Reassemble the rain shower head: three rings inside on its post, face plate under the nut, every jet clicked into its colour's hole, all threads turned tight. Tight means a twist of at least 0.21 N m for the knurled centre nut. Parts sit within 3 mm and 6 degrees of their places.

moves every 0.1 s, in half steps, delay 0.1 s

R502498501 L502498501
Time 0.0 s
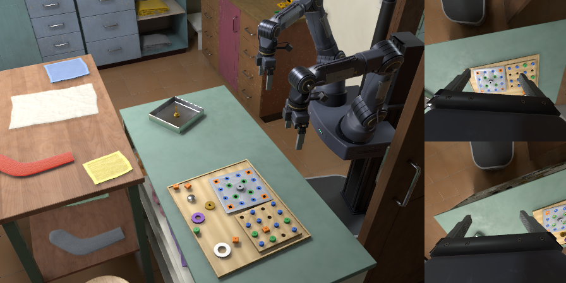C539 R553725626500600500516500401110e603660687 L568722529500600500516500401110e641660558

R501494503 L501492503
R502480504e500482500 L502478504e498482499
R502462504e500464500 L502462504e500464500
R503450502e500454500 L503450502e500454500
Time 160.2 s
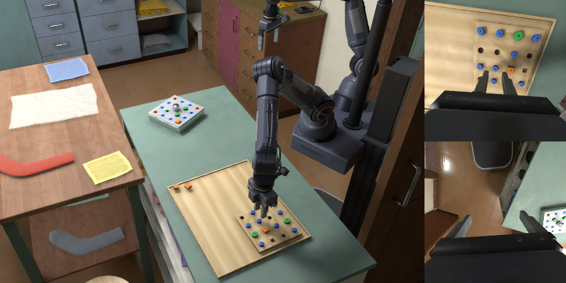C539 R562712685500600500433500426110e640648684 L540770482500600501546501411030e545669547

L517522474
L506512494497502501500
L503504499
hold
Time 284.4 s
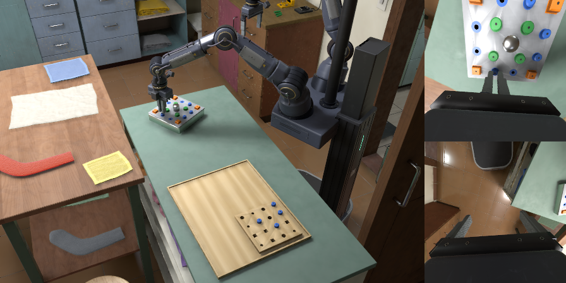C539 R545712725500600500433500426110e623648723 L439770637500600500580500440000e511681641

hold
L502502501
L502508501
L503516499
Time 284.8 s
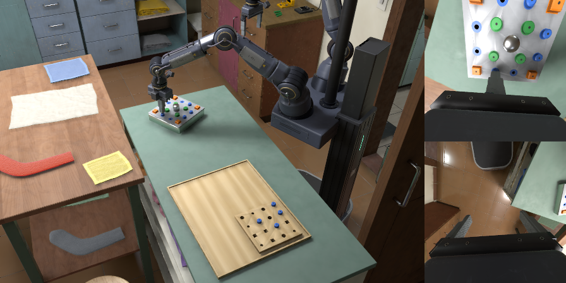C539 R545712725500600500433500426110e623648723 L439771637500600500580500440000e511681641

L504522499
L504522499
L504526499
L503530499
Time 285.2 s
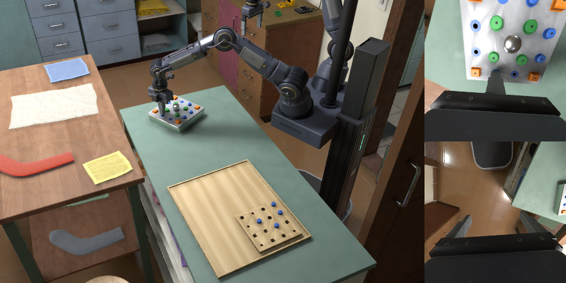C539 R545712725500600500433500426110e623648723 L439773637499600500580501440000e511682641

hold
hold
L503520499
L503510499
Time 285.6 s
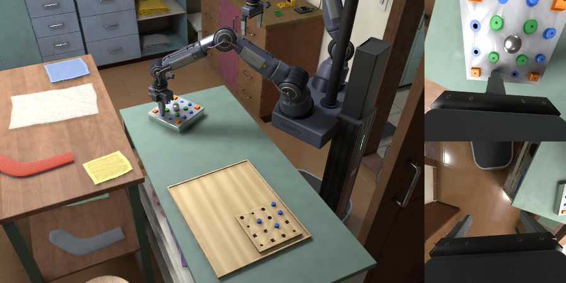C539 R545713725500600500433500426110e623648723 L439773637499600500580501440000e510683641

L503500499
L503490499500500500526
hold
L504490499
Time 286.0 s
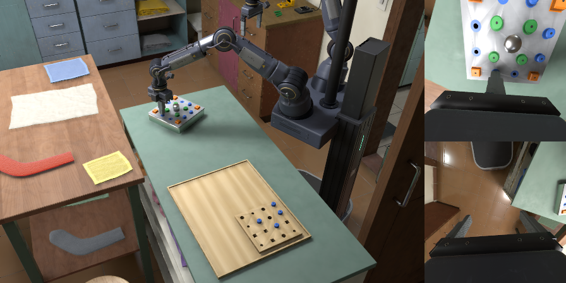C539 R544712725500600500433500426110e623648723 L439772637500600500580500440000e511682641

hold
hold
hold
L502500501
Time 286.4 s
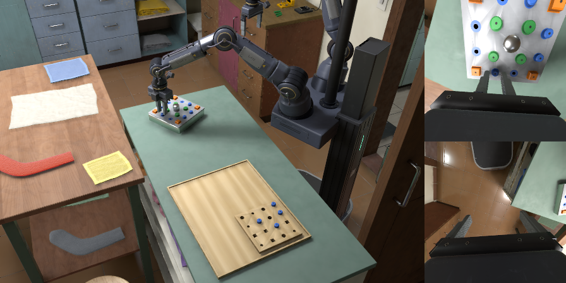C539 R545712725500600500433500426110e623648723 L439772637500600500580500440026e511681641

L502504501
L502510501
L504514501
L504514499
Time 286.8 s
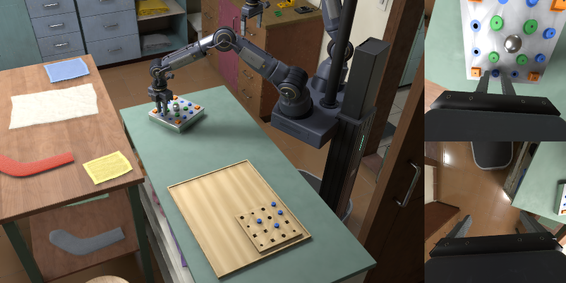C539 R545712725500600500433500426110e623648723 L439774637500600500580500440026e511682641

hold
hold
L502498501
L502498501500500500474
hold
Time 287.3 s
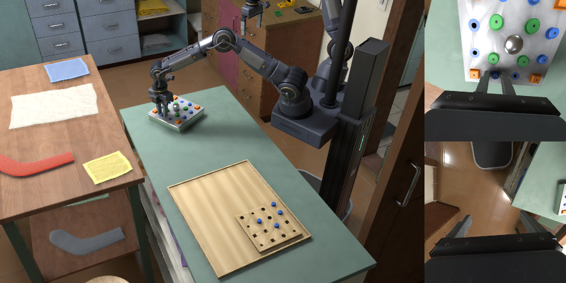C539 R545712725500600500433500426110e623648723 L439775637500600500580500440026e510683641

hold
hold
hold
hold
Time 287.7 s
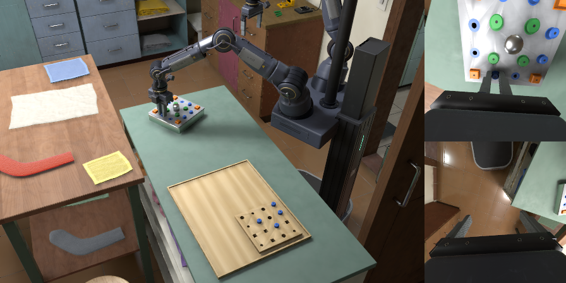C539 R545712725500600500433500426110e623648723 L439775637500600500580500440015e510683641

hold
hold
L502496501
L502494501
hold
hold
L502494501499500502512
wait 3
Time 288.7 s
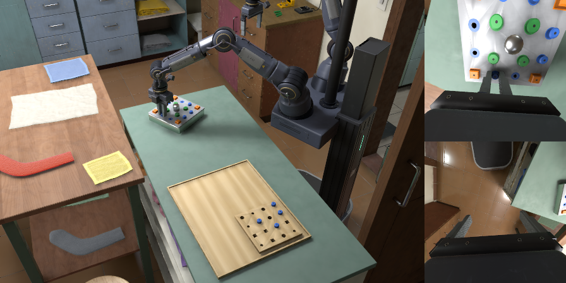C539 R545712725500600500433500426110e623648723 L439775637500600500580500440023e510683641

hold
hold
hold
L504498499
hold
L504498499
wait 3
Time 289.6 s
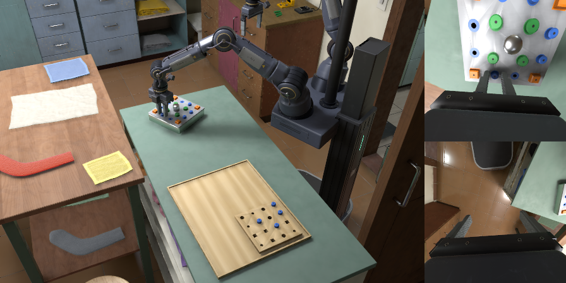C539 R545712725500600500433500426110e623648723 L439775637500600500580500440027e511682641

L503484499
L505472497
L513470486e511482499
L523478470
L538484445500502500500
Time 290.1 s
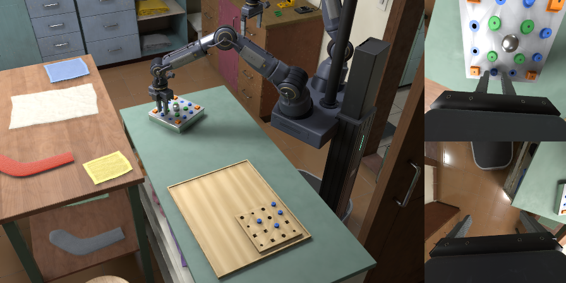C539 R545712725500600500433500426110e623648723 L441770635500600500580500440027e513678640

L552490422500504500500
L562494409500506500500
L565498406500508500500
L566498404500510500500
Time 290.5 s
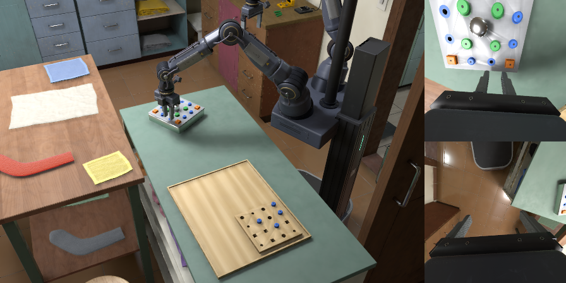C539 R545712724500600500433500426110e623648723 L449769622500600500579500438027e517671634

L567498402500510500500
L565496406500510500500
L566498404500510500500
L564498403500510500500
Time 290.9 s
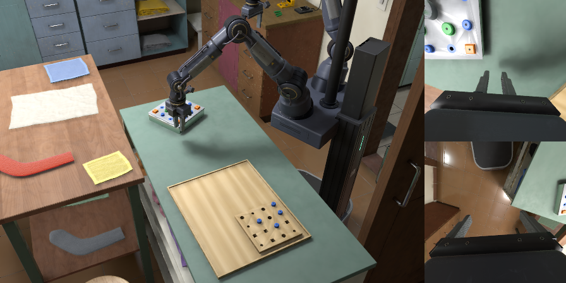C539 R545712724500600500433500426110e623648723 L464769599499600500573501432027e524662620

L564498403498510499500
L566496404498510499500
L566498404500512500500
L566498404500512500500
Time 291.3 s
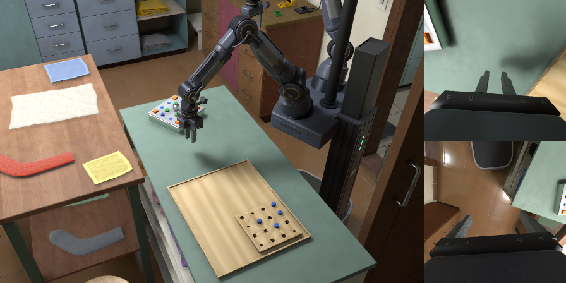C539 R545712725500600500433500426110e623648723 L478769579499600500568500427027e529659610

L566498404500512500500
L566498404500512500500
L564498405500512500500
L564498405498510499500
